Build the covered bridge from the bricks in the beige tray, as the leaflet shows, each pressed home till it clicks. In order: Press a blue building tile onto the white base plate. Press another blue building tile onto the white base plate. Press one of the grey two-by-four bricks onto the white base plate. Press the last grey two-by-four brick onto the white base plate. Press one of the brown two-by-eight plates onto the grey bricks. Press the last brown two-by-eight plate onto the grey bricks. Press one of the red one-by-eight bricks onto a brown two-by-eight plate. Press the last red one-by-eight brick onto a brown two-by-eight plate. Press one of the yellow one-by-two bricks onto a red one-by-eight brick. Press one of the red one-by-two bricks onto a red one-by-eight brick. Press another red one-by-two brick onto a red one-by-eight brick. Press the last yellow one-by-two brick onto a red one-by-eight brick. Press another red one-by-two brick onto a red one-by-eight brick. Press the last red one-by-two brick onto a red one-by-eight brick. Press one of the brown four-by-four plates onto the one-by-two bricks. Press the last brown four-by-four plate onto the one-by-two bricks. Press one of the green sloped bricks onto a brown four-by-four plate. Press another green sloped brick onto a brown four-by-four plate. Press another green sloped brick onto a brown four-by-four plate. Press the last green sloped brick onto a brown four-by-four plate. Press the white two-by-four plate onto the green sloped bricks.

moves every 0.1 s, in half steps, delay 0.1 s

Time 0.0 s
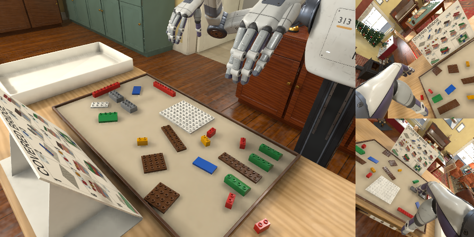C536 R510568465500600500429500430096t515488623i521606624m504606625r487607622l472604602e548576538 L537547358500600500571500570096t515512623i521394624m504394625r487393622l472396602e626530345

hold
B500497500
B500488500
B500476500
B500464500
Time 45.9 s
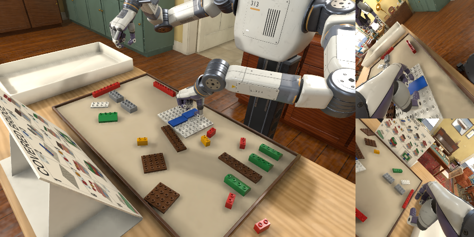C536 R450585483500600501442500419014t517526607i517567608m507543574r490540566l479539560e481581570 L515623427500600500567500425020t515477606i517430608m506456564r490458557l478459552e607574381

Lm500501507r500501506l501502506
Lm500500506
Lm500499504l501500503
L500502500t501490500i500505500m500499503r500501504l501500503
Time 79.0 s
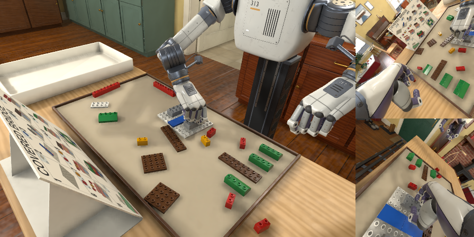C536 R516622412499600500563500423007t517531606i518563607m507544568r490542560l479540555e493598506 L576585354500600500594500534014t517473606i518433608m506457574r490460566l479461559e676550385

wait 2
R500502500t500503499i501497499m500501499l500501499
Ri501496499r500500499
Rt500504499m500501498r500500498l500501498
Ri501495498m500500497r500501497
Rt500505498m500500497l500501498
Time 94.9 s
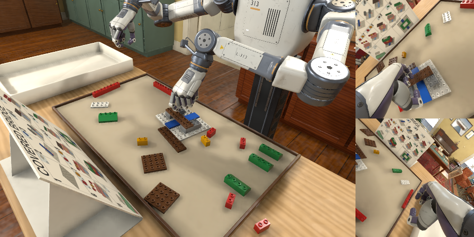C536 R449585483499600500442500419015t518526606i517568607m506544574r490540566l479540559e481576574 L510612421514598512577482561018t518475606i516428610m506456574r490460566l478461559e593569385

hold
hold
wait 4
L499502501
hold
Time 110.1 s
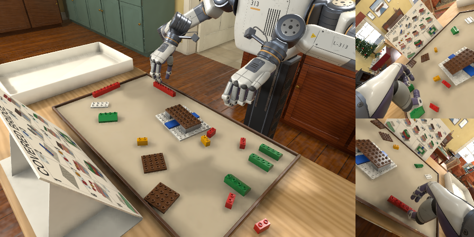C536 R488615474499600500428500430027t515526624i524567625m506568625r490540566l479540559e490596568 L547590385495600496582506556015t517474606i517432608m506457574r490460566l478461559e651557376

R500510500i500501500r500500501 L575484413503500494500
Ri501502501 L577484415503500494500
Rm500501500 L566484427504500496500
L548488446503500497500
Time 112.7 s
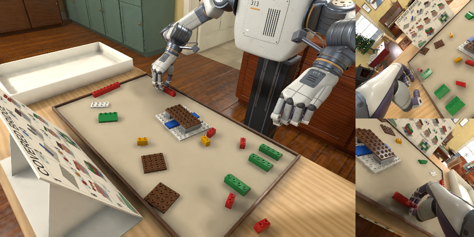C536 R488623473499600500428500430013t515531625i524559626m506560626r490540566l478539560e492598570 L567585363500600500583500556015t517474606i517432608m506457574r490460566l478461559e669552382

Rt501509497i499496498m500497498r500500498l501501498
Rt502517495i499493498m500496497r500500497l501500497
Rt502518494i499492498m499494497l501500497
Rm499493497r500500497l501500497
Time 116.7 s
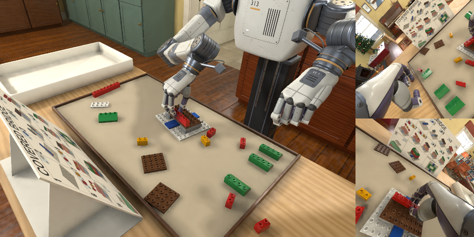C536 R502614415498600497416497445010t515534624i523559625m506559625r490542556l478542551e494597502 L567585363500600500583500556015t517474606i517432608m506457574r490460566l478461559e669551382

hold
R500504500
hold
hold
R499514501t503523492i498487495m500490496r500501500
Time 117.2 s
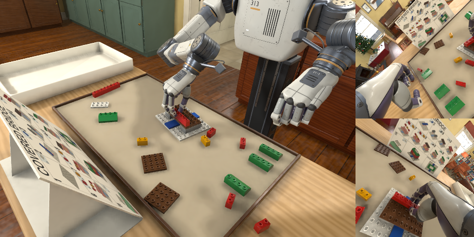C536 R502614415498600497416497446010t515534624i523559625m506559625r490542556l478542551e494597502 L567585363500600500583500556015t517474606i517432608m506457574r490460566l478461559e669551382

R499522501t503526489i498485493m500488494
R499530501t503527489i498484493
R500538500i497485494m499488495
R500540500t504528488i497487495
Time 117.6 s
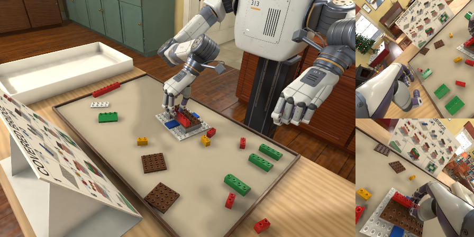C536 R502615415498600496416496446009t515534624i525558625m507558624r490543556l478542551e495598503 L567585363500600500583501556015t517474606i517432608m506457574r490460566l478461559e669551382

R500538500
hold
R499534501
R499520501
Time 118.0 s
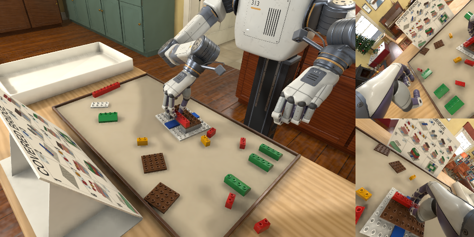C536 R502616415497600495416495446009t514534623i524558625m506559624r490543556l478542551e495598503 L568585364500600499583501556015t517474606i517432608m506457574r490460566l478461559e669551382

R499506501
R500504500
hold
hold
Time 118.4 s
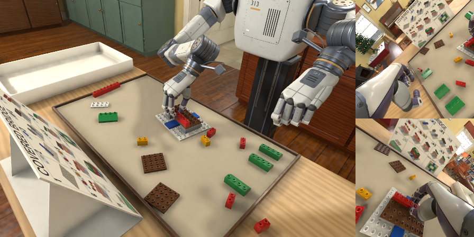C536 R502615415498600497416497446010t515534624i524558625m506559624r490543556l478542551e495598502 L567586363500600500583500556015t517474606i517432608m506457574r490460566l478461559e669551382

R500506500
hold
Rt502515495i499493497m499493497
R500504500t500501500i500500501m500499500
R500502500t500498500i500502500m500502500
R500500500t500496500i500504500m500504500
R500494500t500496500i500504500m500504500
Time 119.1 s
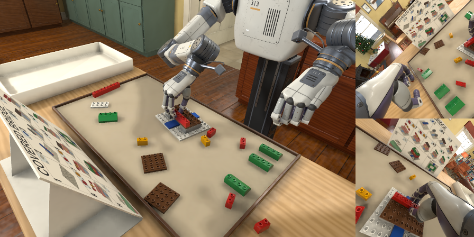C536 R502615415498600497416497446014t515532624i524560625m506561625r490543556l478542551e495598502 L567585363500600500583500556015t517474606i517432608m506457574r490460566l478461559e669551382

R500484500t500497500i500503500m500503500
R499472501i500503500m500502500r500498503l501498502e490484492
R494460503m500502500r500497504l500499503e488478492
R475462514500508500500r500498506l501498506e484480501
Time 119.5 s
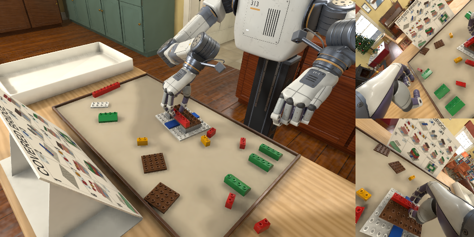C536 R502612415498600497416497446021t515528624i524564625m506564625r490542558l478541552e493595501 L567585363500600500583500556015t517474606i517432608m506457574r490460566l478461559e669551382

R446474533500524500500r500500504l500500504
R420490548501538499500r500500503l500500502
R405500556501544499500r500500502l500500502
R398504560501546499500r500500502
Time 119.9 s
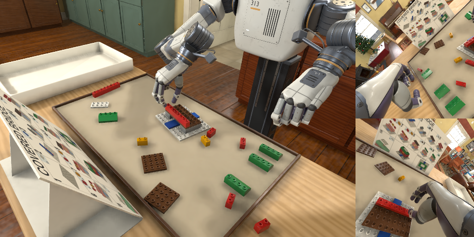C536 R491607422498600498408498461022t515528624i524565625m506566625r490541563l478540557e490594505 L567585363500600500583500556015t517474606i517432608m506457574r490460566l478461559e669551382

R396506561501546501500r500500502e477494540
R396506561501546501500r500500502l501500501e477492537
R398508560501546499500e478490536
R398508560501546499500e477484534
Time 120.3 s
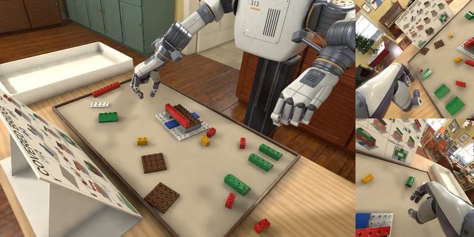C536 R470608434498600499400498491022t515528624i524565625m506566625r490540565l479540559e486593513 L567585363500600500583500556015t517474606i517432608m506457574r490460566l478461559e669551382

R399510561501548499500l500499501e471472534
R399508561500548500500e471470531
R398508560500546500500e479476524
R398508560500546500500e485482516
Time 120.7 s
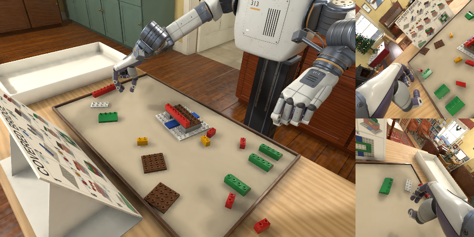C536 R450610446499600500403499523022t515528624i524565625m506566625r490540566l478539560e481588519 L567585363500600500583500556015t517474606i517432608m506457574r490460566l478461559e669551382

R398508560500546500500e488482508
R402510559500544500500e489482502
R412512552501540499500
R433518542500534500500
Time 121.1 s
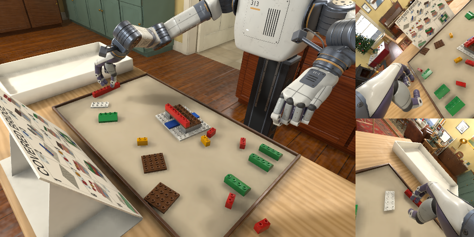C536 R431612457500600500414500551022t515528624i524565625m506566625r490540566l478539560e478585520 L567585363500600500583500556015t517474606i517432608m506457574r490460566l478461559e669551382

R459526523500524500500
R482528510501514501500
R494520503
hold
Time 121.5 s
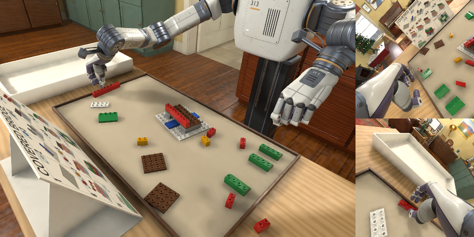C536 R423616462501600501423500564022t515528624i524565625m506566625r490540566l478539560e479585519 L567585363500600500583500556015t517474606i517432608m506457574r490460566l478461559e669551382

hold
hold
hold
R495500494500498500500
R489498488
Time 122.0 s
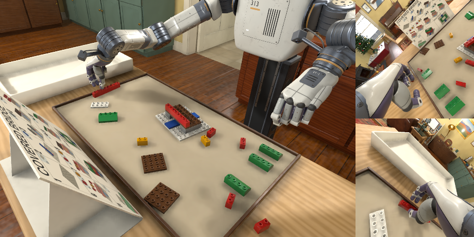C536 R423617462500600501423500564022t515528624i524565625m506566625r490540566l478539560e479585518 L567585363500600500583500556015t517474606i517432608m506457574r490460566l478461559e669551382

R488498487500496500500
R491500490500496500500
R495502494500496500500
hold
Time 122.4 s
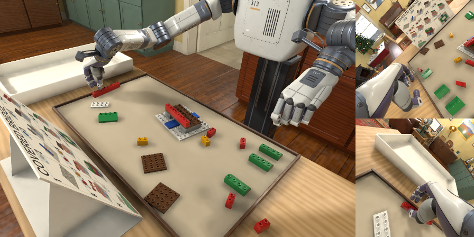C536 R421617460501600501422500562022t515528624i524565625m506566625r490540566l478539560e479584516 L567585363500600500583500556015t517474606i517432608m506457574r490460566l478461559e669551382

hold
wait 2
R499512499
R499524499
R499532499500502500500
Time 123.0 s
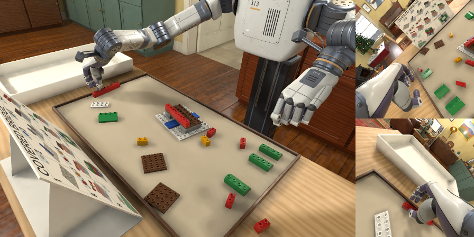C536 R421618459500600501421500562022t515528624i524565625m506566625r490540566l478539560e479584516 L567585363500600500583500556015t517474606i517432608m506457574r490460566l478461559e669551382

R499528499
R500522497
R501516499500502500500
R500508500
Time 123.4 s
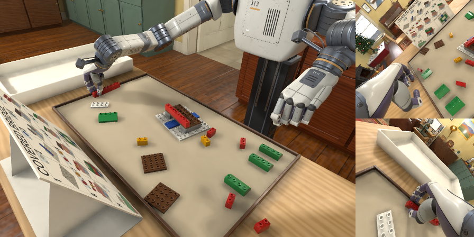C536 R421623459500600501422500562022t515528624i524565625m506565625r490540566l478539560e480586515 L567585363500600500583500556015t517474606i517432608m506457574r490460566l478461559e669551382

Ri500502501m500501501
hold
hold
Rt500504500i500496500m500497501
Ri500495500
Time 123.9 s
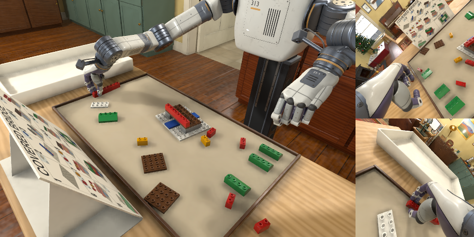C536 R421623459500600501422500563020t515529624i524564625m506564625r490540566l478539560e480586515 L567585363500600500583500556015t517474606i517432608m506457574r490460566l478461559e669551382

Ri500495500m500496501
Rt500503501i500495500m500496501
Rt500498501i500499500m500496501
Rt501502499i499498499m500500499
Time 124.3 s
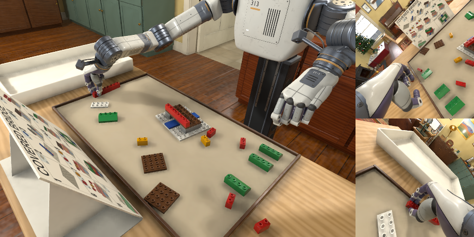C536 R420623459500600501422500563013t515531625i524559626m506559626r490540566l478539560e480586515 L567585363500600500583500556015t517474606i517432608m506457574r490460566l478461559e669551382

Rt501507497i499497498m500499498r500500498l501501498
Rr500500497
Rt501508498i500497499m500498499l501500497
Rr500500497l500500497
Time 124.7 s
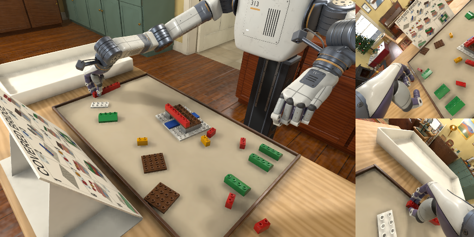C536 R421624459500600501422500563012t515532624i524559625m506559624r490540563l479539557e481586515 L567585363500600500583500556015t517474606i517432608m506457574r490460566l478461559e669551382

Rt500506499r500500497
Rl500500498
Rr500500497l501501498
hold
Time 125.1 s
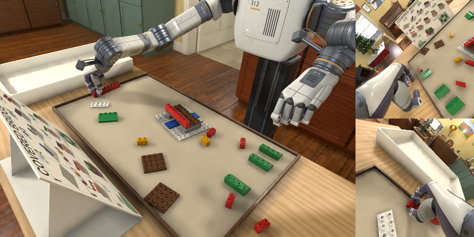C536 R421624459500600501422500563012t515532624i524559625m506559624r490540560l479540554e481586515 L567585363500600500583500556015t517474606i517432608m506457574r490460566l478461559e669551382

R501500499
R506500495r500501499l500501499
R509500489
R511500488
R511500488r500501499l500500499
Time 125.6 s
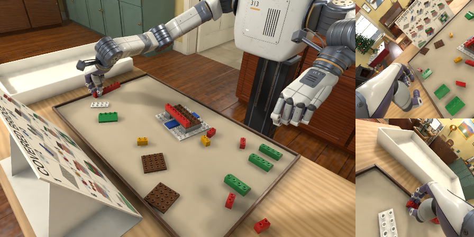C536 R422624458500600501422500563012t515532624i524559625m506559624r490541558l479541553e481586514 L567585363500600500583500556015t517474606i517432608m506457574r490460566l478461559e669551382

R509500492
hold
R501500499
hold
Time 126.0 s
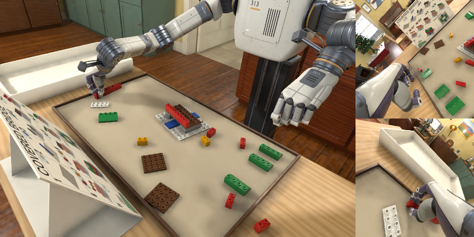C536 R423624456500600501422500563012t514532624i524559625m506559624r490542558l478541552e481586513 L567585363500600500583500556015t517474606i517432608m506457574r490460566l478461559e669551382

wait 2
Rt501503499i500498500m500499500
Rt499500500i500499500m500499500
Rt500498500i500502500m500502500
Rt500496500i500505500m500504500
Rt500495500i500508500m500507500r500500502l500500502
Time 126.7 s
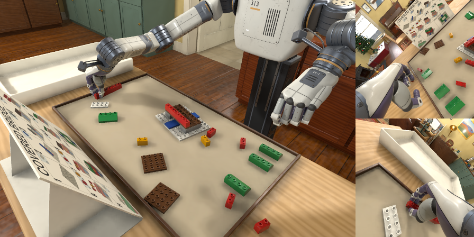C536 R423624456500600501422500563015t514530624i524560625m506560625r490542558l478541552e481586513 L567585363500600500583500556015t517474606i517432608m506457574r490460566l478461559e669551382

Rt500497500r500499504
Rl500498505
Rt501500500r500500504
R500498500r500501503l500500503
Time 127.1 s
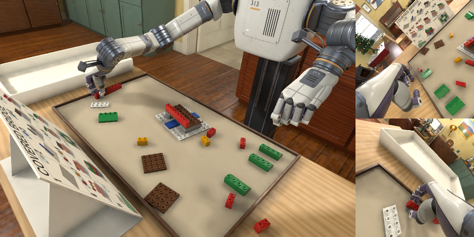C536 R423624456500600501422500563025t514527624i524567625m506567625r490541561l478540556e481586513 L567585363500600500583500556015t517474606i517432608m506457574r490460566l478461559e669551382

R500494500r500500502l501500502
R500482500r500500502
R500468500
R500460500r500499501l500500501
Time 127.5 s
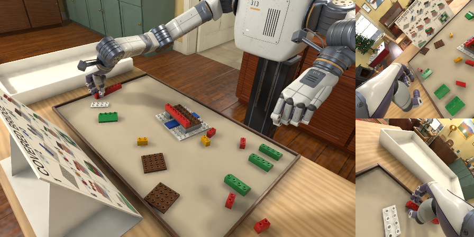C536 R423622456500600501422500563025t515527624i524567625m506567625r490541564l479539558e481585513 L567585363500600500583500556015t517474606i517432608m506457574r490460566l478461559e669551382

R500458500r500499501e489478502
R500466500
R500480500
R500492500
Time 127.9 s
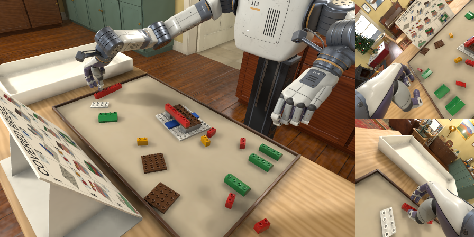C536 R423614456500600501422500563025t515527624i524567625m506567625r490540566l479539559e479582513 L567585363500600500583500556015t517474606i517432608m506457574r490460566l478461559e669551382

hold
hold
hold
R508500512t500499500m500501500
R519502524
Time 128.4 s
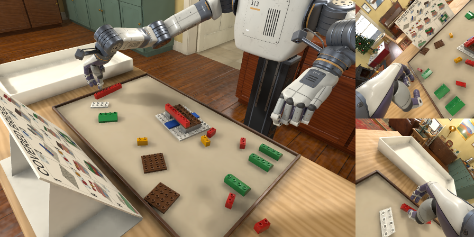C536 R423614456500600501422500563025t515527624i524567625m506567625r490540566l479539559e479582514 L567585363500600500583500556015t517474606i517432608m506457574r490460566l478461559e669551382

R531504540499498501500e493518555
R535508544e482498570
R528512540500498500500e483492561
R518516526501498499500e491496538
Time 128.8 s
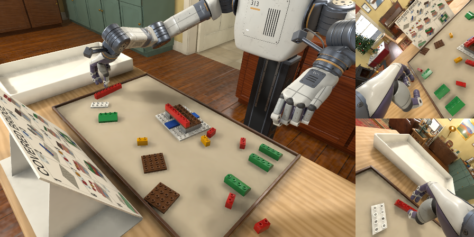C536 R429615464499600500422499562027t515526624i524567625m506568625r490540566l479539559e477583526 L567585363500600500583500556015t517474606i517432608m506457574r490460566l478461559e669551382

R509514510
R504508502
hold
hold
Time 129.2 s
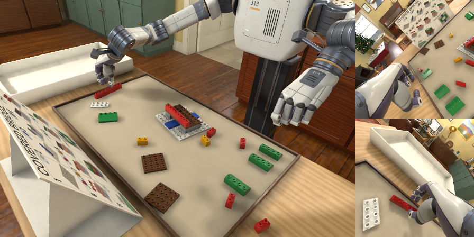C536 R431617466500600500421500561027t515526624i524567625m506568625r490540566l479539559e477584528 L567585363500600500583500556015t517474606i517432608m506457574r490460566l478461559e669551382

hold
R500512500
R500524500
R500530500
R500526500
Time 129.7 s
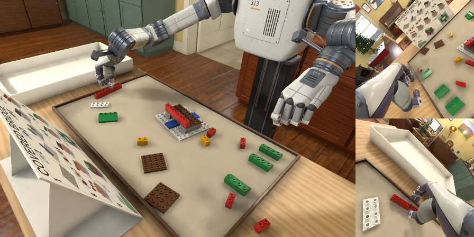C536 R431620466500600501421500561027t515526624i524567625m506568625r490540566l479539559e477585528 L567585363500600500583500556015t517474606i517432608m506457574r490460566l478461559e669551382

R500518500
R500512500
R500506500
R500504500
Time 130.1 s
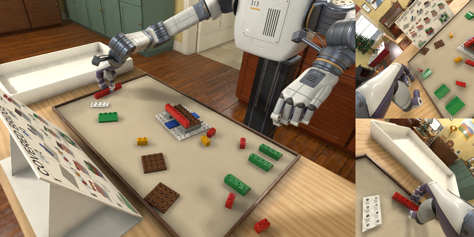C536 R431623466500600500421500561027t515526624i524567625m506568625r490540566l479539559e478586528 L567585363500600500583500556015t517474606i517432608m506457574r490460566l478461559e669551382

hold
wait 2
Rt500505500i500495500m500496500
hold
Ri499495500m500496500
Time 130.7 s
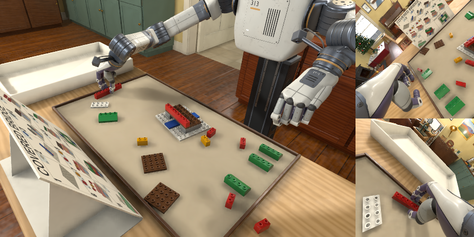C536 R431623466500600500421500561022t515528624i524565625m506566625r490540566l479539559e478587528 L567585363500600500583500556015t517474606i517432608m506457574r490460566l478461559e669551382

Rt500504500i499495500m500496500
Ri500495500m500496500
Rt500504500i500495500m500496500
Rt500499500i500500499m500496500
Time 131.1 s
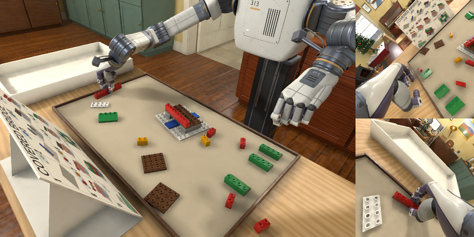C536 R431623466500600500421500561014t515531624i524560626m506561625r490540566l479539559e478587528 L567585363500600500583500556015t517474606i517432608m506457574r490460566l478461559e669551382

Rm500495500
Rt500506498i499496499m500499499
Rt501514496i499493499m500498498r500500498l500500498
Rt502520494i499490498m499495497r500500497
